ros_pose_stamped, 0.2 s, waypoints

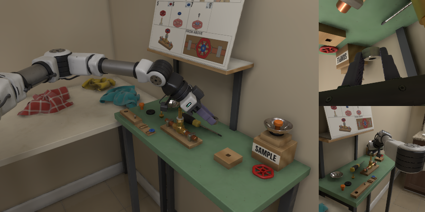R 803 -274 95, 45 -55 -70, 76 65 -1, 30. Camera 161 -648 485, 66 62 -42, 67 -74 -4
pose: {position: {x: 0.8031, y: -0.2744, z: 0.0945}, orientation: {x: 0.387, y: 0.838, z: -0.165, w: 0.347}}
gripper: {position: 0.0295}

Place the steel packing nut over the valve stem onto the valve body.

pose: {position: {x: 0.7720, y: -0.1947, z: 0.1345}, orientation: {x: 0.352, y: 0.853, z: -0.150, w: 0.354}}
gripper: {position: 0.0000}
